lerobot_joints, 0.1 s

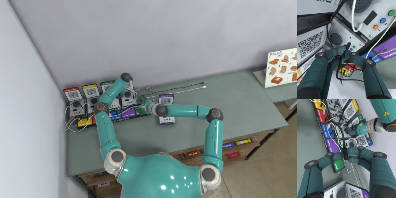R joints 115 33 -79 104 -128 45 -82, 499 209 244, 45 70 -55, 76 2 65, 6, tips 0 -14 129, 12 9 131, -12 10 130. L joints 99 57 -74 56 -108 97 -105, 630 413 125, -2 40 -92, -57 -76 -32, 0, tips 0 3 144, 12 -9 147, -12 -1 145. Torso joints 435. Base. Camera -276 -7 1388, 58 11 -80, 17 -99 -1
{"right_j1.pos": 114.7, "right_j2.pos": 33.5, "right_j3.pos": -78.8, "right_j4.pos": 103.6, "right_j5.pos": -127.9, "right_j6.pos": 44.5, "right_j7.pos": -81.9, "right_grip.pos": 5, "right_thumb_x.pos": 0.0, "right_thumb_y.pos": -13.7, "right_thumb_z.pos": 129.2, "right_index_x.pos": 11.5, "right_index_y.pos": 8.8, "right_index_z.pos": 130.6, "right_middle_x.pos": -11.5, "right_middle_y.pos": 10.2, "right_middle_z.pos": 130.3, "left_j1.pos": 98.5, "left_j2.pos": 56.6, "left_j3.pos": -74.2, "left_j4.pos": 55.7, "left_j5.pos": -108.0, "left_j6.pos": 97.3, "left_j7.pos": -104.7, "left_grip.pos": 0, "left_thumb_x.pos": 0.0, "left_thumb_y.pos": 3.4, "left_thumb_z.pos": 144.4, "left_index_x.pos": 11.5, "left_index_y.pos": -9.5, "left_index_z.pos": 146.8, "left_middle_x.pos": -11.5, "left_middle_y.pos": -0.6, "left_middle_z.pos": 145.3, "t1.pos": 435.2, "forward.pos": 0.0, "left.pos": 0.0, "turn_left.pos": 0.0}

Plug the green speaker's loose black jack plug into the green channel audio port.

{"right_j1.pos": 114.7, "right_j2.pos": 33.5, "right_j3.pos": -78.8, "right_j4.pos": 103.6, "right_j5.pos": -127.9, "right_j6.pos": 44.5, "right_j7.pos": -81.9, "right_grip.pos": 0, "right_thumb_x.pos": 0.0, "right_thumb_y.pos": -9.7, "right_thumb_z.pos": 126.6, "right_index_x.pos": 11.5, "right_index_y.pos": 5.5, "right_index_z.pos": 128.8, "right_middle_x.pos": -11.5, "right_middle_y.pos": 6.2, "right_middle_z.pos": 128.3, "left_j1.pos": 98.5, "left_j2.pos": 56.6, "left_j3.pos": -74.2, "left_j4.pos": 55.8, "left_j5.pos": -108.0, "left_j6.pos": 97.4, "left_j7.pos": -104.7, "left_grip.pos": 0, "left_thumb_x.pos": 0.0, "left_thumb_y.pos": -14.8, "left_thumb_z.pos": 133.8, "left_index_x.pos": 11.5, "left_index_y.pos": 7.6, "left_index_z.pos": 139.0, "left_middle_x.pos": -11.5, "left_middle_y.pos": 12.2, "left_middle_z.pos": 138.5, "t1.pos": 435.2, "forward.pos": 0.1, "left.pos": 0.1, "turn_left.pos": 0.0}
